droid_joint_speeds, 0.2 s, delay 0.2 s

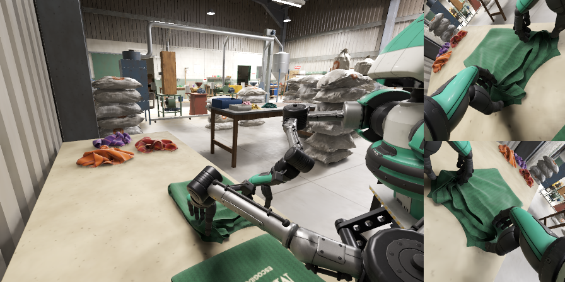R joints 94 9 -102 104 48 -98 118, 452 56 859, 4 -2 -100, 93 -37 4, 48, tips 15 15 124, 21 78 125, 4 78 125, -13 79 122, -28 81 109. L joints 62 46 -52 81 91 -66 -44, 578 193 857, 1 -3 -100, -42 91 -3, 48, tips 15 -16 124, 21 -78 125, 4 -78 126, -12 -79 122, -27 -81 109. Torso joints 227. Base. Camera 411 680 1268, 29 -91 -29, -95 -31 1

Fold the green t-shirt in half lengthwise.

[0.00, -0.05, -0.12, -0.06, -0.03, 0.06, 0.06, 0.50, 0.000, 0.000, 0.000, 0.000, 0.000, 0.000, 0.000, 0.000, 0.000, 0.000, 0.000, 0.000, 0.000, 0.000, 0.000, -0.07, -0.02, 0.01, -0.04, 0.03, 0.08, -0.09, 0.50, 0.000, 0.000, 0.000, 0.000, 0.000, 0.000, 0.000, 0.000, 0.000, 0.000, 0.000, 0.000, 0.000, 0.000, 0.000, -0.003, 0.000, 0.000, 0.00]
